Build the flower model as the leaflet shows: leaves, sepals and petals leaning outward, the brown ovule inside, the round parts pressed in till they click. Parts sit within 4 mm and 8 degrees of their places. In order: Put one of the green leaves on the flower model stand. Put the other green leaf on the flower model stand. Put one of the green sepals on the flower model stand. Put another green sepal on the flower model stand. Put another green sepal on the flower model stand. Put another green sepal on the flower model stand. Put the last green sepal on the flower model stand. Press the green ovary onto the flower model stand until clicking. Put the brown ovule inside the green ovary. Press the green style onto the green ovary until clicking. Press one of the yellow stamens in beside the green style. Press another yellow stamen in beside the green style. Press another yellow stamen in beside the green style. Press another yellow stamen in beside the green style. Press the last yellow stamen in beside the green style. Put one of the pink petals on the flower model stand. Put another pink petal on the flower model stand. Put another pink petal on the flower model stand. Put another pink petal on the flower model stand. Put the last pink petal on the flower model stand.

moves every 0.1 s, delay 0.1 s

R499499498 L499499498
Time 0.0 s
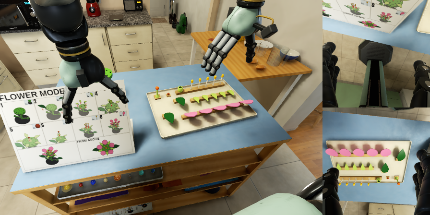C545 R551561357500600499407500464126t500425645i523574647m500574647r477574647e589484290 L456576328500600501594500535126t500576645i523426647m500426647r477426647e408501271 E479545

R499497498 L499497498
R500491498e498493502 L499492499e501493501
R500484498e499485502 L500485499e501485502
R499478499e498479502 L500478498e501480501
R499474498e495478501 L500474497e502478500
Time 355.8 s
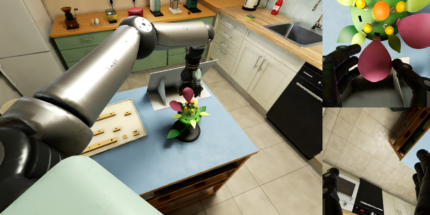C548 R633560263499600500416500555126t500425645i523574647m500574647r477574647e601483192 L534636399501600499401501489057t500536645i523466647m500462647r477467647e483545346 E534548

hold
hold
L498504497
L498507495
L498505496
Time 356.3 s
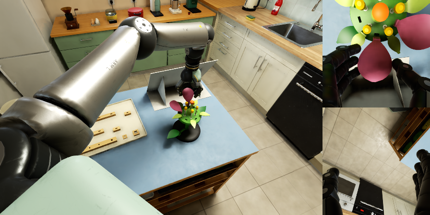C548 R633560263499600500416500555126t500425645i523574647m500574647r477574647e601483192 L534637399501600499401501489057t500536645i523466647m500462647r477467647e483545347 E534548

L498502498
L498502498
L498502498
L498504498
L498505498
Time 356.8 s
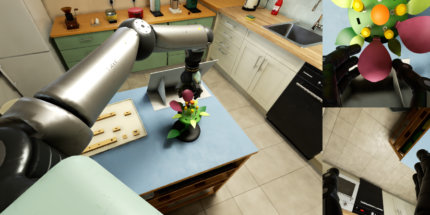C548 R633560263499600500416500555126t500425645i523574647m500574647r477574647e601483192 L534639398501600499401501489057t500536645i523466647m500462647r477467647e483547347 E534548

hold
hold
hold
L499501498
L499504498
L499505498
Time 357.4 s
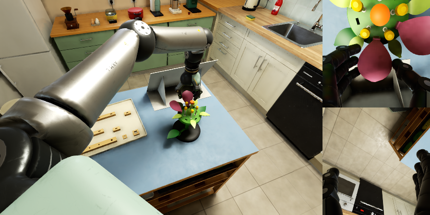C548 R633560263499600500416500555126t500425645i523574647m500574647r477574647e601483192 L534641398501600499401501489057t500536645i523466647m500462647r477467647e483548347 E534548

L498503498t500499500m500502500
L498502498m500501500
Lt500501500m500499500
Li500499500r500499500
Lt500502500i500498500m500499500r500498500
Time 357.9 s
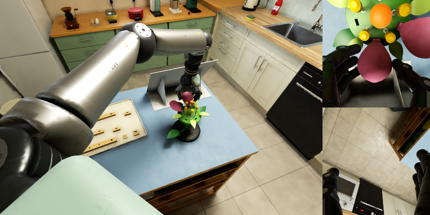C548 R633560263499600500416500555126t500425645i523574647m500574647r477574647e601483192 L534643398501600499401501489058t500537645i523466647m500461647r477467647e483549347 E534548

Lm500499500
Lt500504500i500496500m500497500r500496500
Lt500506500i500493500m500494500r500493500
Lm500496500
Lm500499500
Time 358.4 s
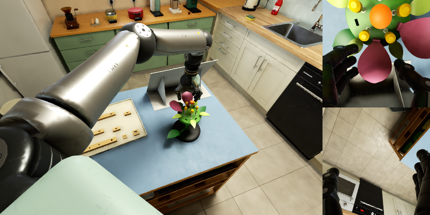C548 R633560263499600500416500555126t500425645i523574647m500574647r477574647e601483192 L534643398501600499401501489066t500541645i523461647m500457647r477461647e483549347 E534548

L498496499m500501499
L497484499m500502499
L492473498t500498500i500502500m500501500r500502500
L471472498500498500500m500503500
L448480498500497500500t500497500m500502500e448481511
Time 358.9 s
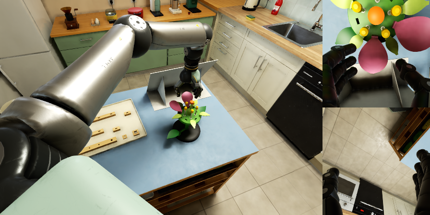C548 R633560263499600500416499555126t500425645i523574647m500574647r477574647e600483192 L531635397501600499401501489067t500543645i523459646m500458647r477459647e480545348 E534548

L434491498499496500500t500499500m500501500e439488509
L428500498499496500500t500499500m500501500e437495505
L430507498500496500500m500502500e441499500
L432510497500496500500
L433511497500496501500m500501500
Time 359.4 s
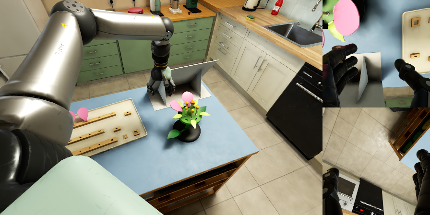C548 R634559263499600500416500555126t500425645i523574647m500574647r477574647e602483192 L497634397501600499402501482063t500541645i523460646m500460647r477460647e447538351 E534548

L433512497500496501500
L432513497500496500500
L432514497500495500500
L433515498500496501500
L432517498500496501500e465510483
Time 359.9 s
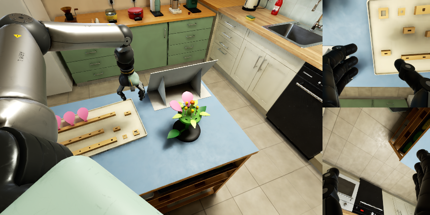C548 R634559263499600500416500555126t500425645i523574647m500574647r477574647e601483193 L460642397501600500404501474062t500541645i523460646m500461647r477460647e417543344 E534548

L434517497500496500500
L435517497500496500500
L435519497500496501500
L435519498501496501500e480517485
L434520497501496501500
